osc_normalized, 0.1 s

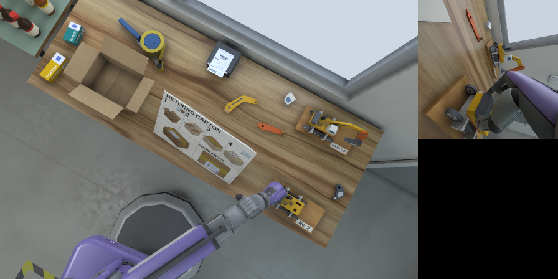R 554 -423 112, -11 -60 -79, 99 -16 -1, 27, tips 15 13 122, 15 77 123, 7 33 70, -8 29 65, -17 31 57. Base. Camera 525 -111 1416, 10 4 -99, 39 -92 1

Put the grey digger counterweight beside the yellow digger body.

[0.000, 0.000, 0.000, 0.000, 0.000, 0.000, 0.44, 0.000, -0.022, 0.003, -0.001, 0.026, 0.003, 0.000, 0.000, 0.000, 0.000, 0.000, 0.000, 0.000, 0.000, 0.000, 0.000, 0.000, 0.000]
